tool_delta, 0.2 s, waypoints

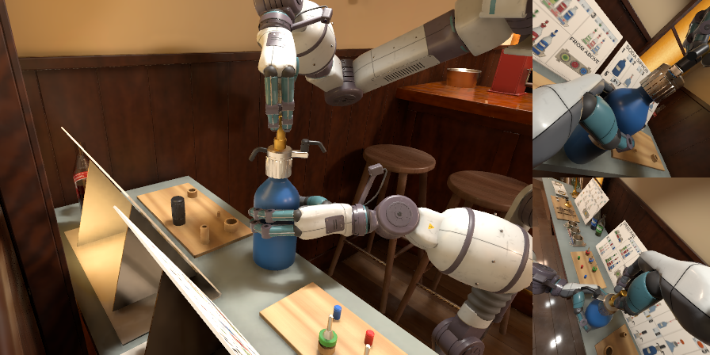R 35 174 671, 5 100 0, -15 1 -99, 7, tips 22 43 153, 33 71 154, 9 70 154. L 28 373 678, -75 17 64, 65 1 76, 84, tips 22 -7 153, 30 -111 155, 7 -112 154. Base. Camera 498, 1 40 91, 100 -3 0

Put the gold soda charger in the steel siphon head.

R500500501500500500493t500506498i500498499m500497499 L498500501500499500486t502464496i499523500m498512499 B500500500
